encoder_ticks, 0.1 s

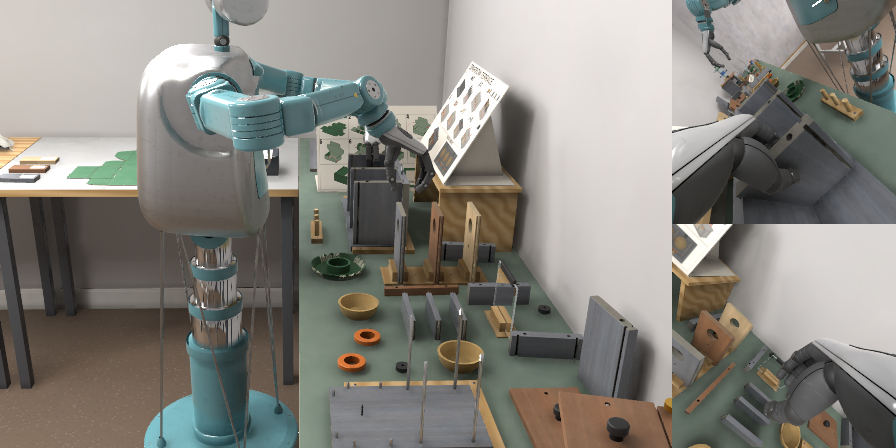R joints 112 73 -102 124 67 -68 55, 462 -311 304, 0 0 -100, 100 1 0, 35, tips 15 21 125, 22 72 125, 4 72 125. L joints 57 60 -56 90 106 -76 -72, 444 300 164, 2 1 -100, 2 100 1, 13, tips 16 -33 124, 21 -61 125, 3 -61 125. Torso joints 380. Base. Camera 239 -1794 788, 5 93 -36, 100 -4 2
3320,2883,891,3457,2812,1270,2674,35,15,21,125,22,72,125,4,72,125,2698,2734,1405,3068,3259,1184,1230,13,16,-33,124,21,-61,125,3,-61,125,380,0,0,2048

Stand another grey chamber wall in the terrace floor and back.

3319,2883,891,3458,2812,1270,2674,36,15,22,125,22,72,125,4,72,125,2694,2727,1402,3058,3257,1184,1227,0,16,-51,118,20,-51,121,4,-54,122,380,0,0,2048
